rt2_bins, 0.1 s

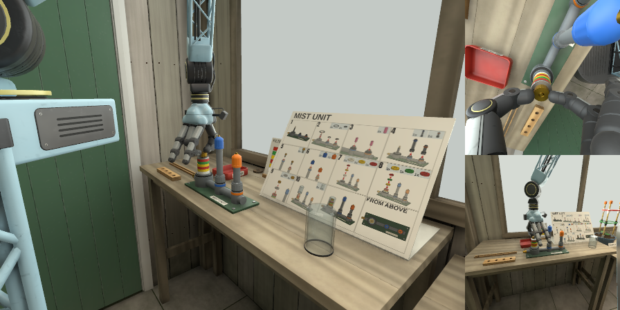R 564 -117 121, 0 0 -100, -97 25 0, 23, tips 0 -26 157, 30 118 163, 0 20 159, -30 116 164. Camera -216 -461 312, 93 28 -23, 28 -96 -1

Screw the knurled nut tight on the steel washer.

0 128 128 128 128 129 88 242 128 128 128 128 126 129 128 128 128 128 127 129
